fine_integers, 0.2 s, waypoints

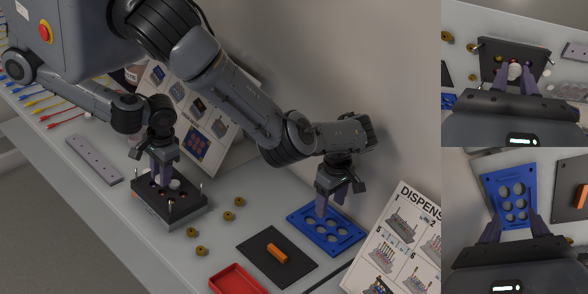R 490 -329 84, 1 0 -100, -100 -2 -1, 58. L 193 -14 111, 0 0 -100, 0 100 0, 29. Base. Camera -609 -1149 1381, 51 58 -64, 77 -63 4
49007,-32939,8426,-22397,22010,-94,5766,19275,-1397,11103,-35,31385,73,2859,0,0,0

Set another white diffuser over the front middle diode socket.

49007,-32876,8411,-22390,22006,-80,5766,19283,-1603,11122,-36,31396,27,5,-21,7,-1
